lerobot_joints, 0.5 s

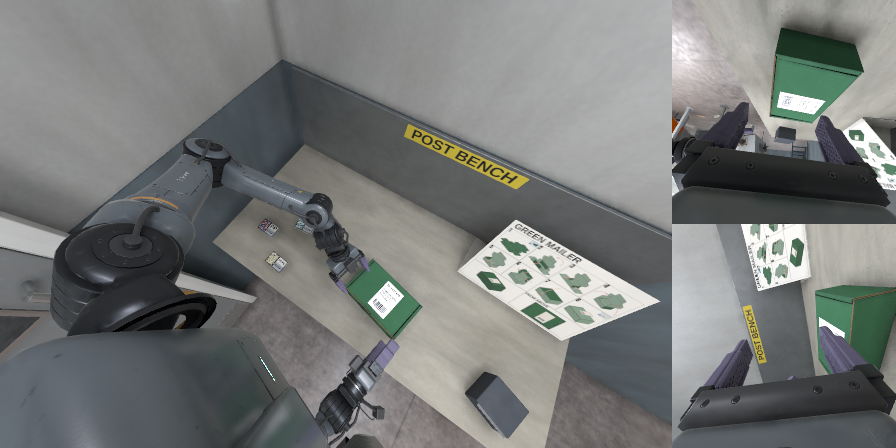R joints -23 25 -68 103 70 10 -78, 269 -101 206, 99 4 -14, -14 -1 -99, 94. L joints 42 55 -80 115 -43 -12 41, 332 105 195, 2 -57 -82, 100 4 0, 94. Torso joints 634. Base. Camera 199 45 943, 26 30 -92, 76 -65 0
{"right_j1.pos": -23.1, "right_j2.pos": 24.9, "right_j3.pos": -68.4, "right_j4.pos": 102.6, "right_j5.pos": 69.7, "right_j6.pos": 10.3, "right_j7.pos": -77.8, "right_grip.pos": 100, "left_j1.pos": 41.7, "left_j2.pos": 54.8, "left_j3.pos": -80.1, "left_j4.pos": 114.6, "left_j5.pos": -42.8, "left_j6.pos": -12.2, "left_j7.pos": 41.4, "left_grip.pos": 99, "t1.pos": 633.6, "forward.pos": 0.0, "left.pos": 0.0, "turn_left.pos": 0.0}

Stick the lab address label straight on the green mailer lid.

{"right_j1.pos": -23.5, "right_j2.pos": 26.6, "right_j3.pos": -68.1, "right_j4.pos": 104.5, "right_j5.pos": 69.8, "right_j6.pos": 10.1, "right_j7.pos": -77.8, "right_grip.pos": 100, "left_j1.pos": 41.7, "left_j2.pos": 58.9, "left_j3.pos": -79.2, "left_j4.pos": 116.9, "left_j5.pos": -43.2, "left_j6.pos": -10.3, "left_j7.pos": 41.0, "left_grip.pos": 100, "t1.pos": 633.6, "forward.pos": 0.1, "left.pos": 0.0, "turn_left.pos": 0.0}
